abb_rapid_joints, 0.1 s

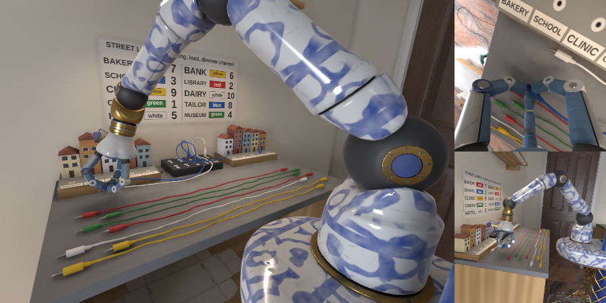R joints -36 42 -14 86 33 49 97, 536 313 39, 2 29 -96, -2 -96 -29, 10, tips 0 -15 131, 11 5 131, -11 5 131. Torso joints 493. Base. Camera -44 341 279, 80 -55 -25, -56 -83 4
MoveAbsJ [-36.5,41.7,-14.2,85.9,32.8,49.1,96.9], vmax, fine, tool0;
g_MoveTo 10.1;
Set_thumb [0.0,-15.0,130.8];
Set_index [10.6,4.8,131.1];
Set_middle [-11.4,5.1,130.9];
Set_torso [493.2];
Set_base [0.0,0.0,0.0];

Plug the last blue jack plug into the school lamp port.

MoveAbsJ [-36.5,41.5,-14.3,85.8,32.7,49.4,97.1], vmax, fine, tool0;
g_MoveTo 0.0;
Set_thumb [0.0,-3.0,122.1];
Set_index [-8.1,-4.9,114.3];
Set_middle [7.4,-3.7,115.2];
